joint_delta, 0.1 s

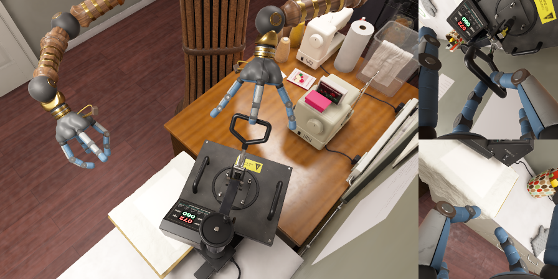R joints 72 72 -75 86 94 -65 56, 814 -477 1193, 53 47 -71, 66 -75 0, 45, tips 0 -33 179, 146 0 158, 0 32 179, -146 0 158. L joints 39 108 -87 110 -116 64 -111, 820 45 1382, 72 -18 -67, -65 16 -74, 7, tips 0 18 179, 122 0 175, 5 -9 176, -115 0 177. Torso joints 468. Camera 1351 -124 2146, -52 3 -85, 7 100 0

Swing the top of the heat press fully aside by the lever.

R494490486527475517540499t500500500i500500500m500500500r501500500 L544481508467526449398493t499472481i506500495m494524484r500500500
